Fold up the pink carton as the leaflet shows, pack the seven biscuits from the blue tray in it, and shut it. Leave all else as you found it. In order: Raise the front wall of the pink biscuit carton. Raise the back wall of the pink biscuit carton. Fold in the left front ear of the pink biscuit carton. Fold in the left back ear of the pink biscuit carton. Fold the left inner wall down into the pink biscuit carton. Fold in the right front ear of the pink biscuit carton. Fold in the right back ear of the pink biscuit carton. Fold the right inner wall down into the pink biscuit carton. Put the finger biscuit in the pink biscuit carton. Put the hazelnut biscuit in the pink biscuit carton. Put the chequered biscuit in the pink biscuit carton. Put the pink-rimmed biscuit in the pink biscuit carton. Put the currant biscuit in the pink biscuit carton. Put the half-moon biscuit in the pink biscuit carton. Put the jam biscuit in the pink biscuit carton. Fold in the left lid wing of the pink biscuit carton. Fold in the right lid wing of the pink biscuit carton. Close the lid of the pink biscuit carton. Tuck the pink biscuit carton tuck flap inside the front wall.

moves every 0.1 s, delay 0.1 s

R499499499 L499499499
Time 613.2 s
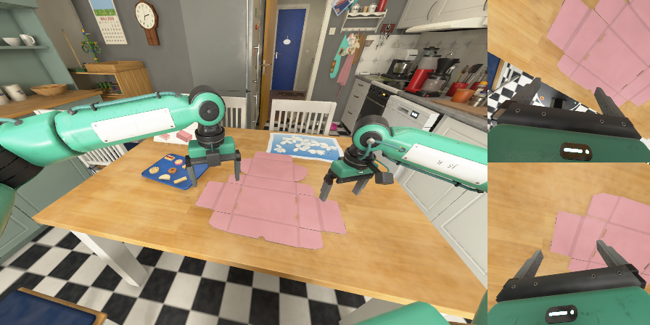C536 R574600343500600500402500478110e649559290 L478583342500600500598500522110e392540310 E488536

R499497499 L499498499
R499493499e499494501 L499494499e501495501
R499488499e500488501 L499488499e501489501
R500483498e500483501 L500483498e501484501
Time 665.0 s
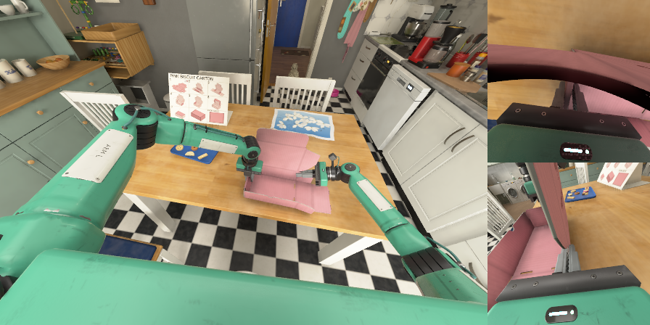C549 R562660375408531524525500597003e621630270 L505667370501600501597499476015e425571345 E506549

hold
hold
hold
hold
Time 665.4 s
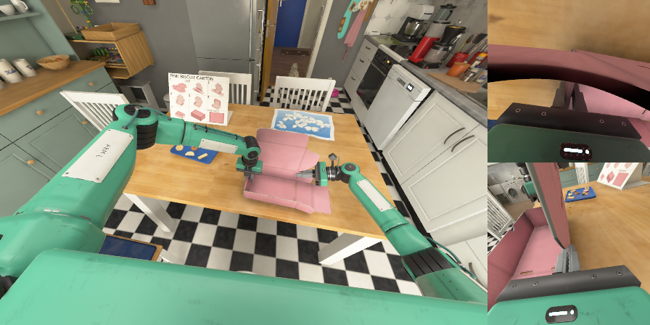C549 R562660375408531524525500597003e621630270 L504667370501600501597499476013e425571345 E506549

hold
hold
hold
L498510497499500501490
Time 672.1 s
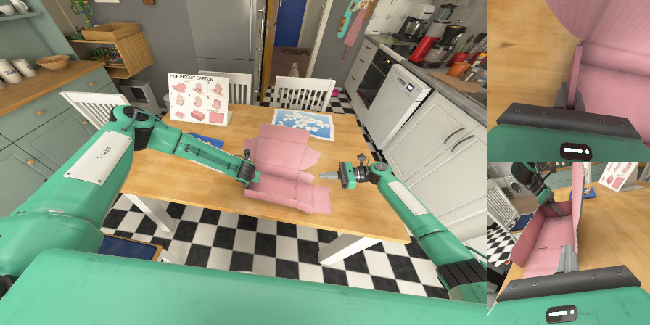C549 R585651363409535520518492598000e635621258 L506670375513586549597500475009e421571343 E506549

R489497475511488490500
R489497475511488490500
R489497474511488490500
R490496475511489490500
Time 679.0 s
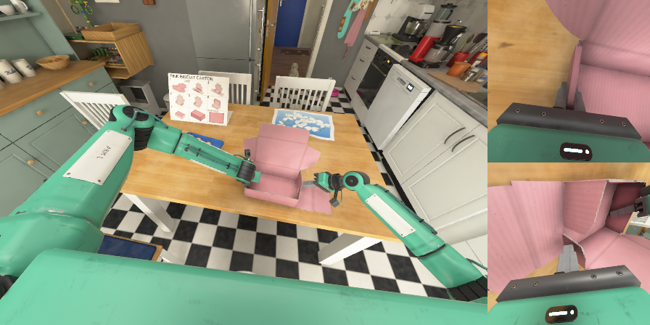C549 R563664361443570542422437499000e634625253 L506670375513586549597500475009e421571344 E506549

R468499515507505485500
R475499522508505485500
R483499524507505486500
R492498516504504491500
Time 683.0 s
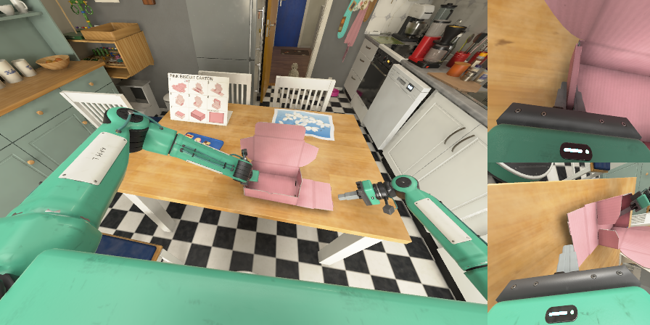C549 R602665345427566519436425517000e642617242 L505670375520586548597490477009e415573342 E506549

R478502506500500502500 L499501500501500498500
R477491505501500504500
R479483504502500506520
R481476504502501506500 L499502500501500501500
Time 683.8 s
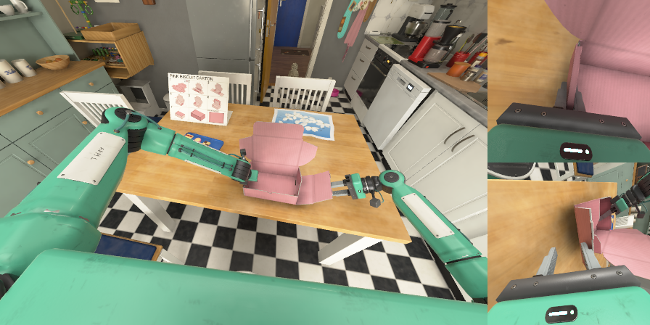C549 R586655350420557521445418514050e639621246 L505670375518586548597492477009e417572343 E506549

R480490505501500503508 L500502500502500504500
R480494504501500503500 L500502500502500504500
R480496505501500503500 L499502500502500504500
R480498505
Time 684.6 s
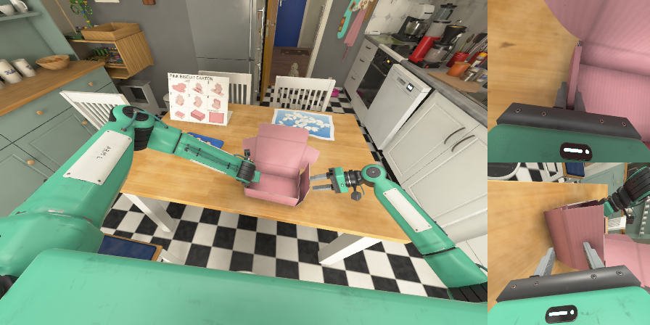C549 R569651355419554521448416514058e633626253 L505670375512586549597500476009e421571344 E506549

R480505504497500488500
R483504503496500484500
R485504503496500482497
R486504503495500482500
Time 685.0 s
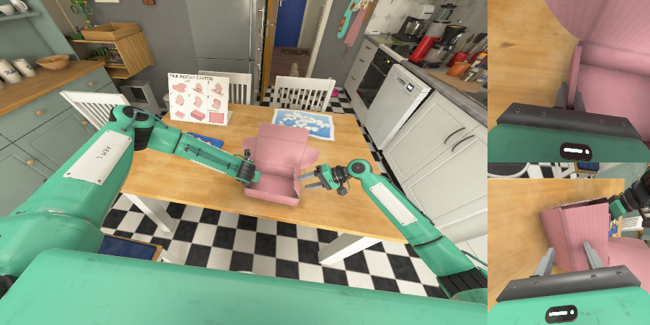C549 R561653357431570518432428518057e632623261 L505670375512586549597500476009e421571344 E506549

R487504502495500481500
R491504501495500481500
R494505501495499481500
R496506500495499481500
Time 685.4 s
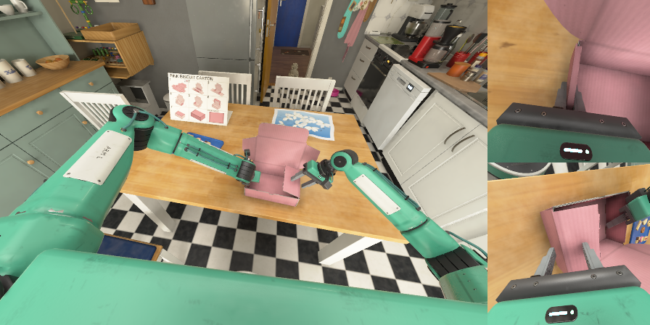C549 R557655358453587513416451522055e629620273 L505670375512586549597500476009e421571344 E506549

R497506500495500481500
R498508499495500481500
R499510499495500481495
R500514499495500481500
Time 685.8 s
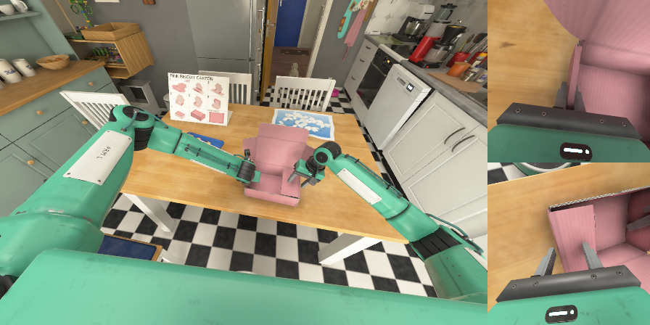C549 R556658358479598506406478525055e623619283 L505670375512586549597500476009e421571344 E506549

R501515498495500482500
R501510498497499489500
hold
R500501499499500499500
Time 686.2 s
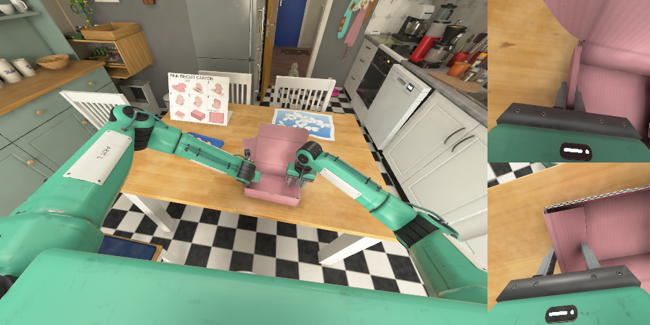C549 R556663358499600501403499525050e619618288 L506670375512586549597500476009e422571343 E506549

R500500499
hold
hold
R504509497500500500494
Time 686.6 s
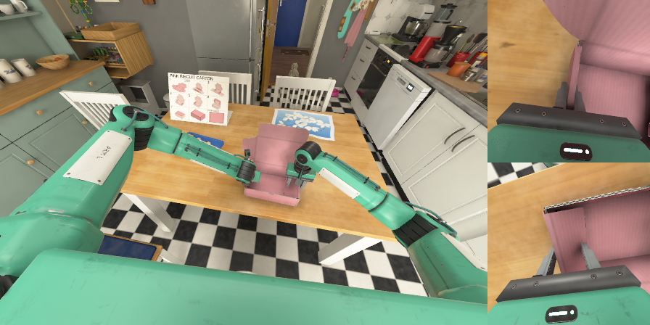C549 R556663358500600500403500525050e618618289 L506670375512586549597500476009e422571343 E506549

R509518495500499500474
R511515495
R510507496
R508503497
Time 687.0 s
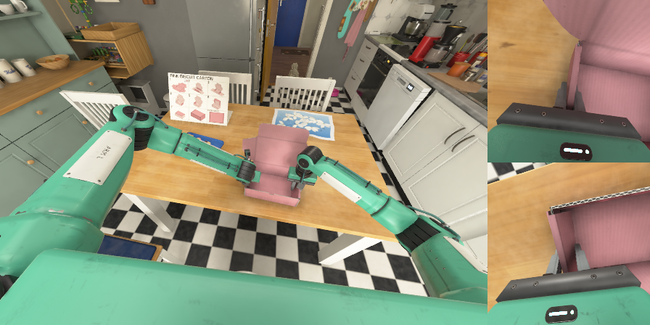C549 R559668356499600500403499524026e620619285 L506670375512586549597500476009e422571343 E506549

R506502498500501499482
hold
R504503499499500498500
R502503499
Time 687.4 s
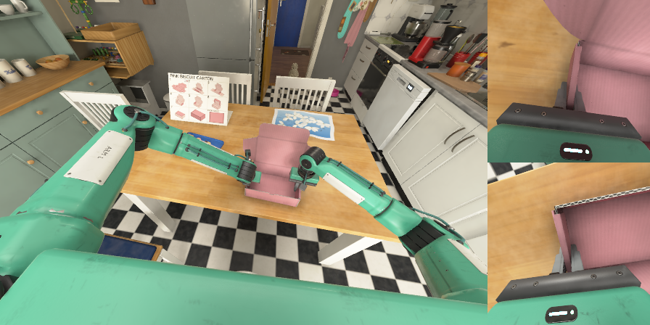C549 R560668356499600501403498525009e621619285 L506670375512586549597500476009e422572344 E506549

hold
R502502499500500499497
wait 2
R502500499 L497500501
R502498499 L497498501
hold
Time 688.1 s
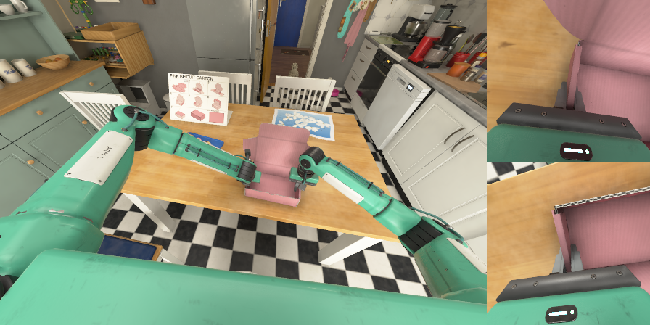C549 R560668356499600500403499524009e621619285 L506670375512586549597500476009e422571343 E506549

hold
hold
B503503500
B511511500
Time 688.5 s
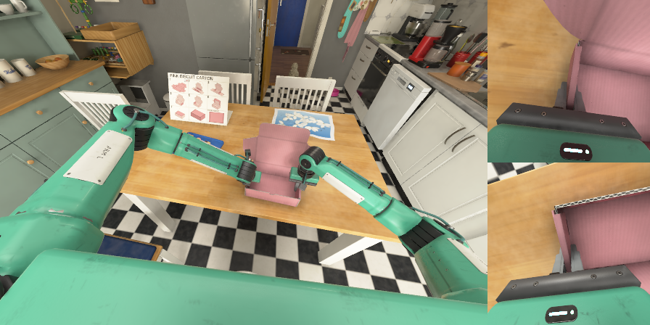C549 R560668356499600501403499524009e621619285 L506669375512586550597500476009e421571344 E506549

B521521500
R499500502 B531531500
B537536500
B538538500
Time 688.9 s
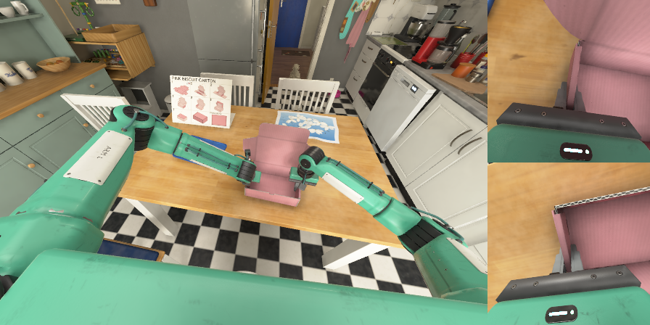C549 R560668357499600501403499524009e618619288 L505669375512586550597500476009e419571346 E506549

B535535500
B528528500
B518518500
hold
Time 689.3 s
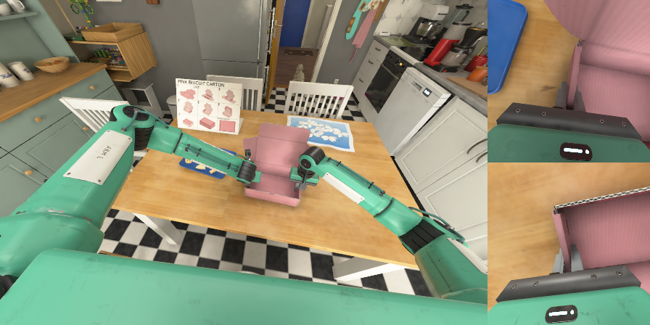C549 R561668355499600500403499524009e622619284 L507670374513586549597499476009e422571343 E506549

hold
hold
hold
hold
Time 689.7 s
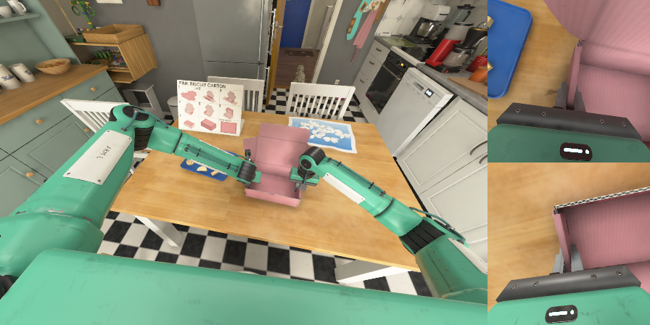C549 R560668356499600501403499524009e621619285 L506669375512586550597500476009e421571344 E506549

hold
hold
hold
R500499499500500500504 L500499499500500500500
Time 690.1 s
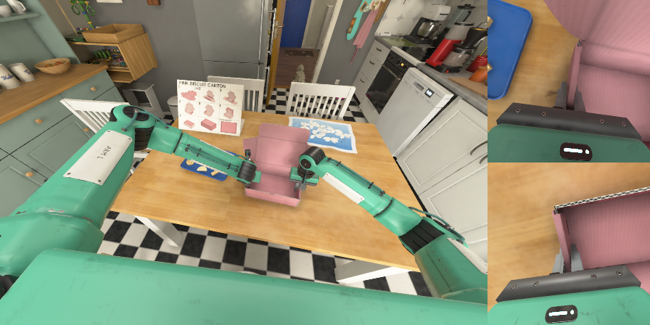C549 R560668356499600501403499524009e621619285 L506669375513586550597500476009e422571343 E506549

hold
R499499500501500499500
R499498502507500498500
R500498503514500496500
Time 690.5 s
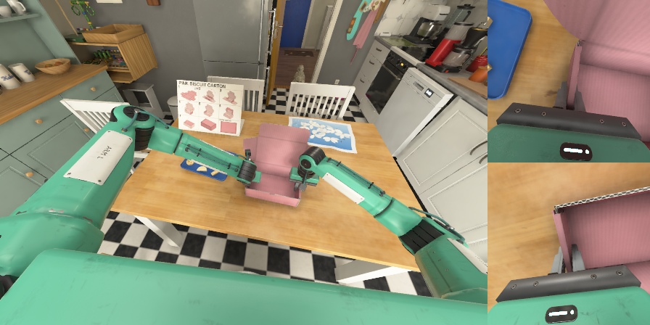C549 R560668356500600503403499524013e622619284 L506670375512586550597500476009e422571343 E506549

R502498504517500495500
R502497505517500495500
R502497506517500495500
R501498507517500496500
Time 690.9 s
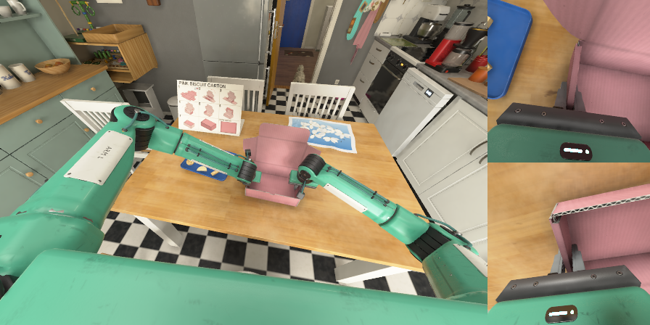C549 R561667359507596527403500524013e625620279 L506669375512586550597500477009e422572343 E506549

R502497508517500496500
R502497507516500496500
R501498503510500497500
hold
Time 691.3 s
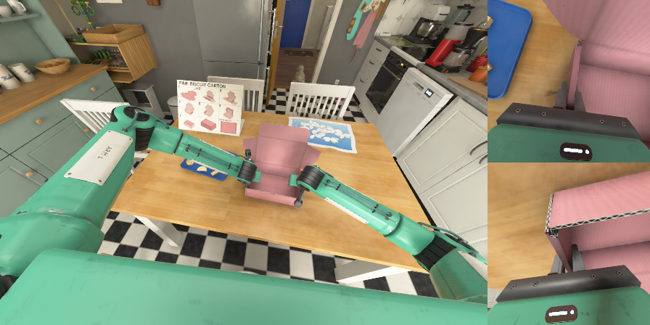C549 R562667362512587548403500524013e626622275 L506670375512586550597500477009e422572343 E506549

hold
R500499500500500500497
hold
R500499499500500500497
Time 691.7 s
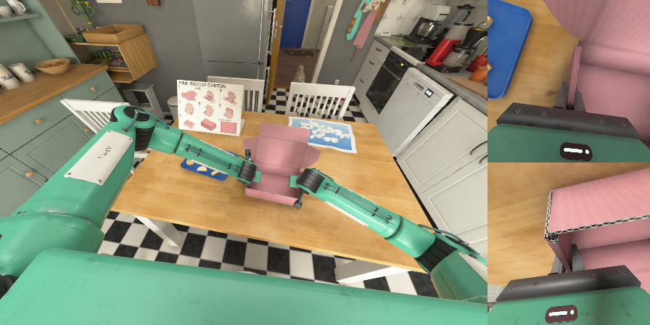C549 R562666362512586550403499524011e626622275 L506670375512586550597500477009e422572343 E506549

R499499499500500499497
R499499499
hold
R500500499
R500504499 L500501499
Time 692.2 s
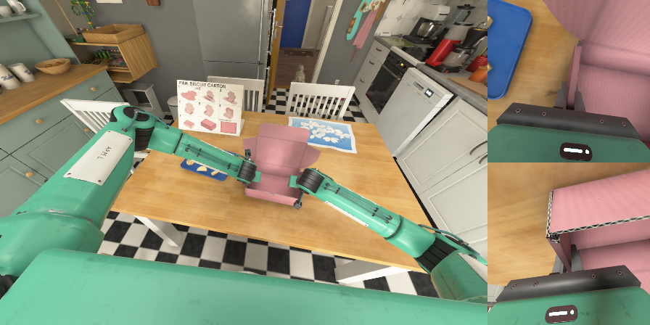C549 R562666362512586550403500524009e626622275 L506670375512586550597500476009e422572343 E506549

R500509499 L500504499
R500514499 L500506500501501500500
R500517499 L500509500
R500514499
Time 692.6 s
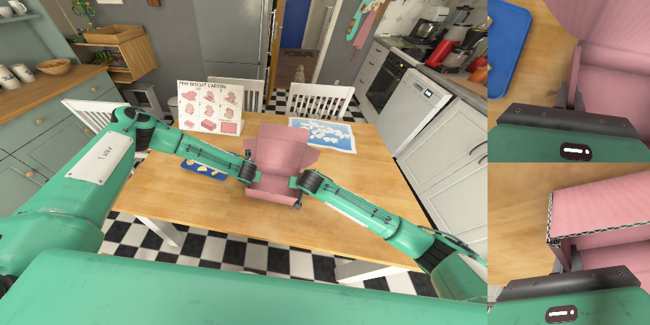C549 R562669363512585551403500524009e626623275 L506670376512586549597500476009e422572344 E506549

hold
hold
hold
R500512500 L499514500
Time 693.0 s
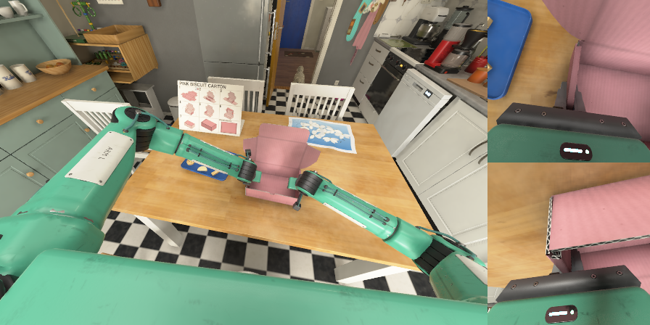C549 R562670363512585551403500524009e626623275 L507670376512586549597500476009e423572345 E506549

R500517500e498503500 L499517500
R500517500 L500518500
R500516500500500499520 L500517500501501500521
hold
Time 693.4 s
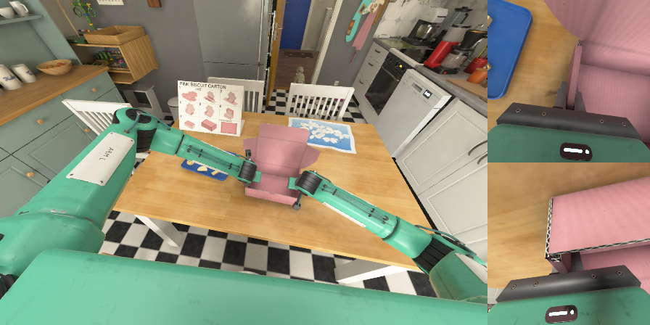C548 R562671364512586550403500524010e626623277 L507671377512586550597500477009e423573345 E506549

hold
hold
R501513501502501498500 L499513501503501501500
R503513501501501492500 L497513502505500507500e514505501
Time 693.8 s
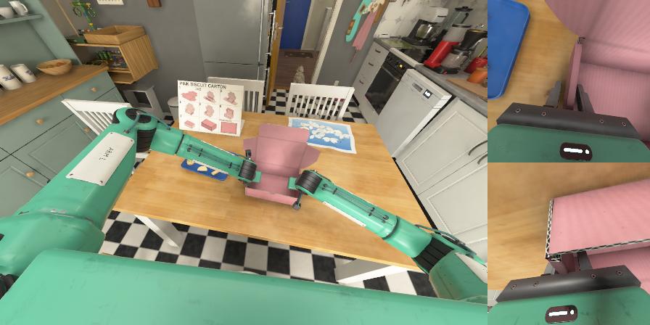C548 R562671363511587548403500524030e626623277 L507671376512587547597499476030e423573345 E506549

R504513501500500487500 L495512503507500511500e523503502
R502513501501500490500 L497512503507500508500
R500513502
hold
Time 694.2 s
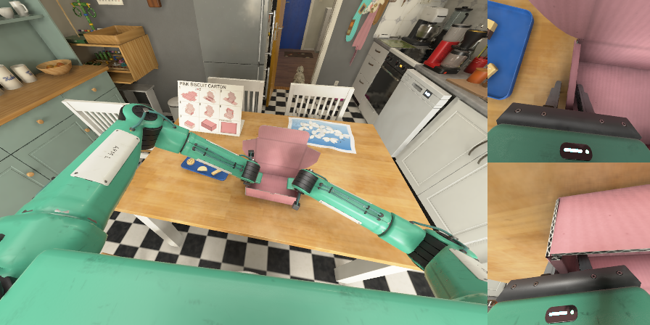C548 R563671363520587546403510523030e624623280 L505671377504587550596510475030e428571346 E506549

L500513501504499501500
hold
hold
R498494500498502501500 L500493499498498500500
R497474498493502504500 L500473496492498499500
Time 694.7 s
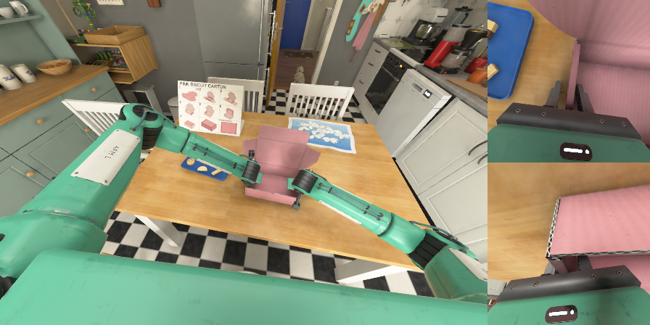C548 R563671363520587546403510523030e624623280 L505671377504587549596510474030e428571346 E506549

R496454496492502506500 L500452496489498498500e487466501
R496446490490502508515e505481514 L497445491487498498540
R505450487488502508500e509478510 L484452493486499499540
R516456486487501507500 L470464498485499500540
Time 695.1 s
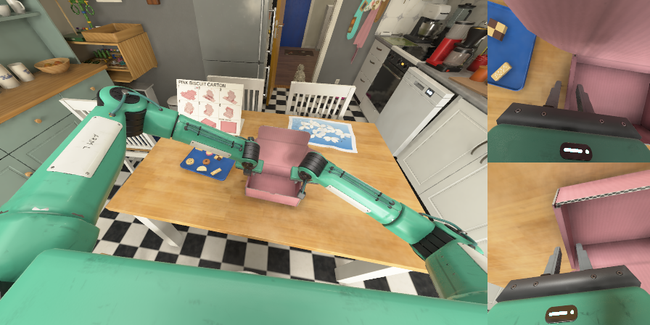C549 R562652358510595530403502524045e627614283 L504651372505595530597503475049e418555343 E506549

R528466482488500505500 L456479502486499501540
R538474478488500504500 L448488505488500502532
R542477476488501504500 L446492508489500503500
R541477477488502504500e528469482 L446492512491500503500e468498488
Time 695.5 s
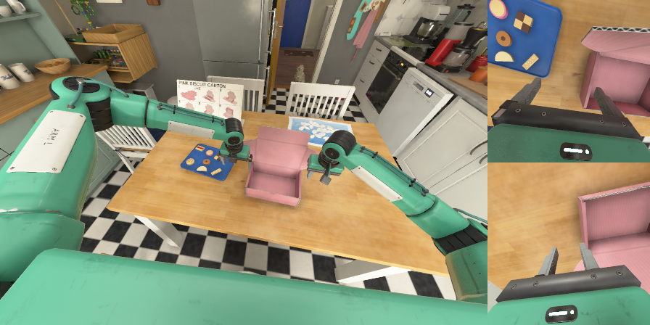C549 R576638350502599512403499524045e637606276 L484643374503599510597500475110e400552338 E506549

R533480483488504507500e522471487 L448493518493500502500e473498488
R524484491488507510500e514478492 L450493523495500501500e477501490
R512489498490509512500e508484498 L453494528497500501500e482503493
R503492503491511512500e502493502 L456495532e488503494
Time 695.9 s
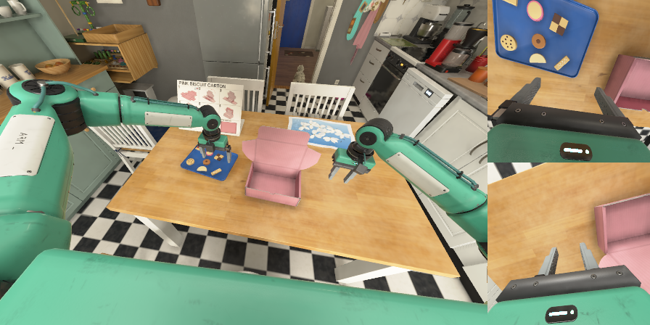C549 R589630344490599495406492532045e645595271 L462640383501600501597500475110e389552333 E506549

R499494505492511512500 L460495532e492504496
R499494505492511512500 L464495529e496503498
R499494505492511512500 L478497517e499504500
R500494505492511512500
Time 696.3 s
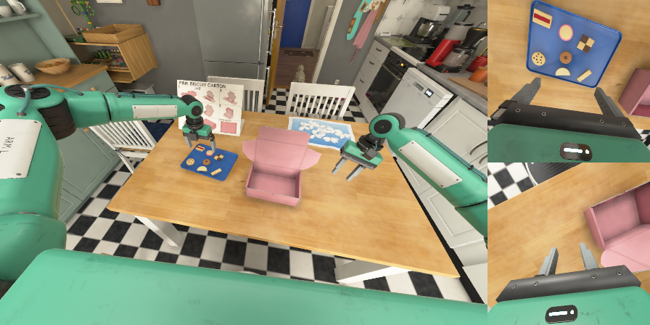C549 R589627347470594486415480550045e645595272 L445638396500600500597500475110e386553331 E506549

R500494505492511513500
R499493506493511513500
R499492506493511512500 L500499499
R499493506492511512500
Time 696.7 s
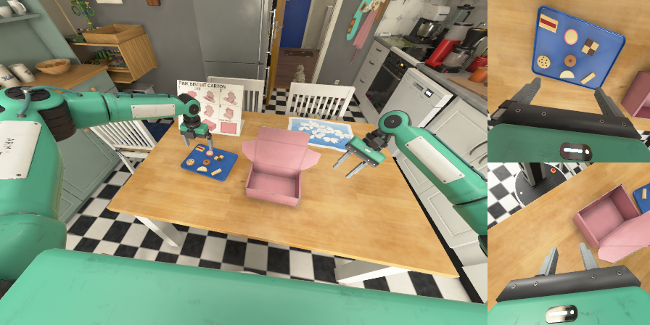C549 R589624350449584482430472566045e643598272 L445638397500600500597500475110e385553331 E506549

R499493507492511512500
R500492507492511512500
R500492506492511512500
R500492506493510512500
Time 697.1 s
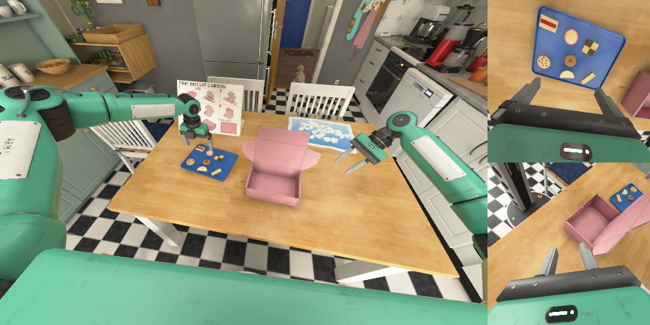C549 R590621353431570482448469580045e642600272 L445638397500600500597500475110e385553331 E506549

R500492507493510513500
R500491508492511513500
R500492508492511512500
R500491507492511512500
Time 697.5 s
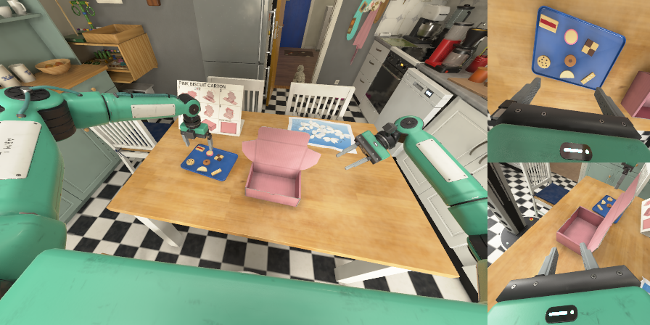C549 R590618357416553487468472590045e641603272 L445638397500600500597500475110e385553331 E506549

R500491507492511512500
R501491508492511512500
R501491509493511512500e495513498
R501492508493511513500
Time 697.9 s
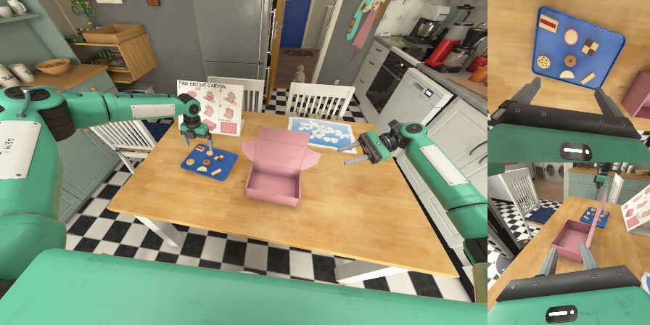C549 R591614361406535496488479597045e640607270 L445638397500600500597500475110e385554331 E506549

R501492508492511513500
R502491509492511512500
R502491509492511512500
R502491509492511512500
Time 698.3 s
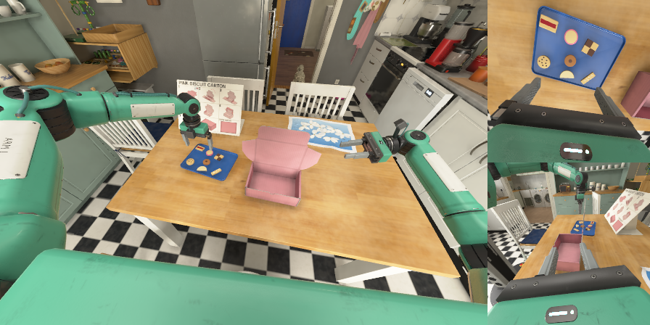C549 R592610365402517509508491599045e639610267 L445637397500600500597500475110e385553331 E506549

R502492508493510512500
R502493507494509510500
R501495504496507507500
R500497502498504504500
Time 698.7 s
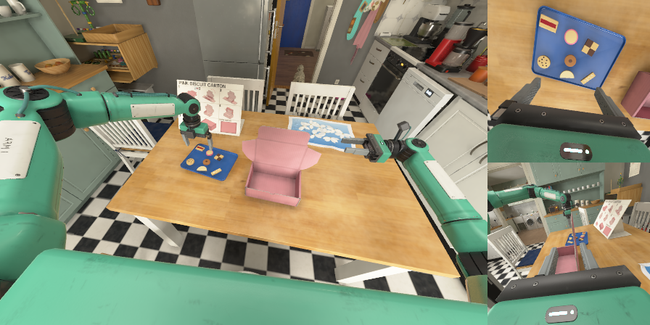C549 R593607369403502523523504597045e639614263 L445638397500600500597500475110e385553331 E506549

R500498500
hold
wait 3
L499499499
L498499499
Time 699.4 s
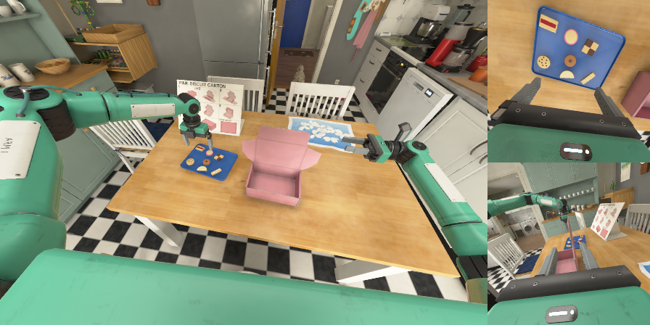C549 R593607369403500525525505597045e639614263 L445638397500600500597500475110e385553331 E506549

hold
hold
hold
L506509495500507500460
L513518490500515500460
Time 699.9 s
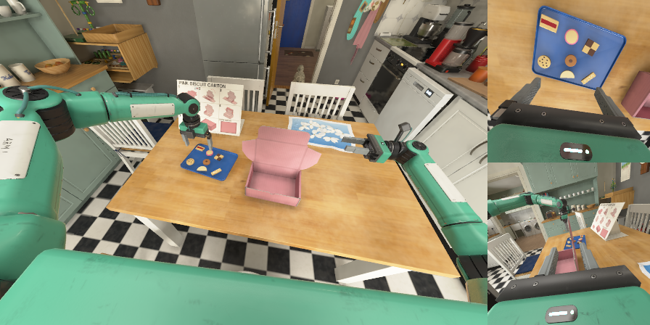C549 R593607369403500525525505597045e639614263 L445638397500600500597500474110e386554331 E506549

L515521489500517500460e511509507
L515520489500517500460
L515520489500517500472
L514521489500518500500
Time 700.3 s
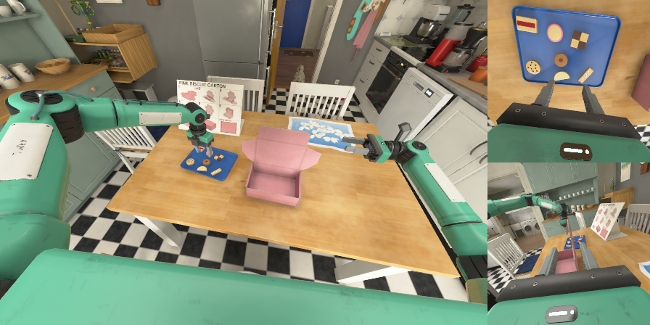C549 R593607369403500525525505597045e639614263 L452648392500600500586500450039e389558333 E506549

L514521489500518499500
L514520489500517499500
L513519490500515500500e511509505
L512516491500514500500e513507506
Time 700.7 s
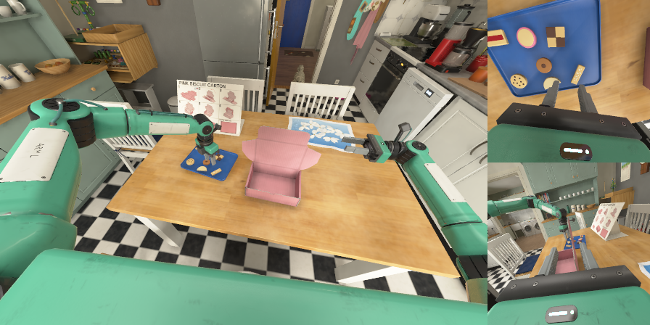C549 R593607369403500525525505597045e639614263 L458657388500600500570500429039e393563335 E506549

L508510493500510500500
L503505496500505500500
hold
hold
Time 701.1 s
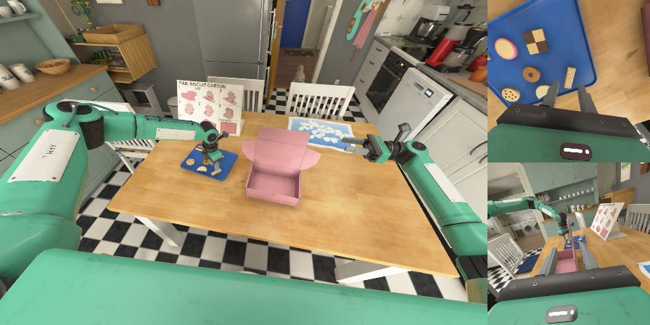C549 R593607369403500525525505597045e638614263 L461662385500600500560500420039e395565336 E506549

hold
L500512499500500500496
L501524498
L501525497
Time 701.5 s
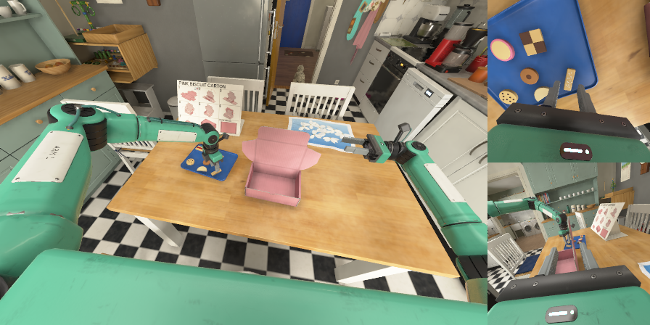C549 R593607369403500525525505597045e639614263 L462667385500600499560500420035e396568337 E506549

L500518499
L499510499
hold
hold
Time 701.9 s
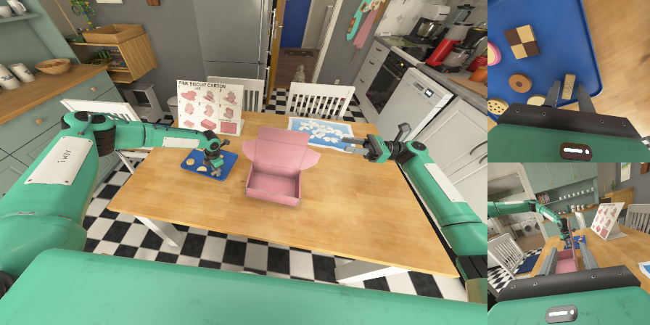C549 R593607369403500525525505597045e639614263 L462673385500600499560500420035e397571337 E506549

L499499499501500500482
hold
hold
L499499499500500500497
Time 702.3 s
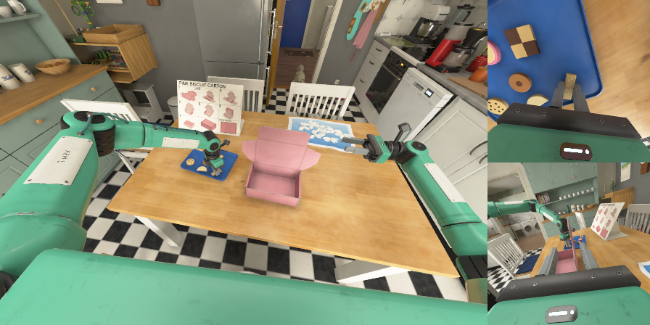C549 R593607369403500525525505597045e639614263 L462673385500600500560500420018e397571337 E506549

hold
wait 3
L500481499e498488500
L501464498500498500500e494480499
L504463493500492500500e493480498
